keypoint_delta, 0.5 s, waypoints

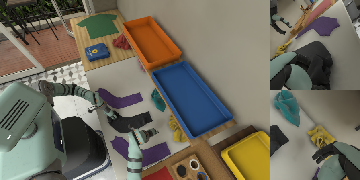R 96 815 157, 0 100 0, 92 0 40, 52, tips 13 7 104, 18 72 105, 3 72 105. L -165 902 299, 5 100 -3, -86 6 51, 32, tips 13 -18 104, 18 -63 106, 3 -62 105. Base. Camera 1696, 1 86 51, 100 -1 0

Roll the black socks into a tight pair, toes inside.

R500501501503500501495500498i500499500m500499500 L495502503482500512514500492t500510500i499490499m501483499 B500500500
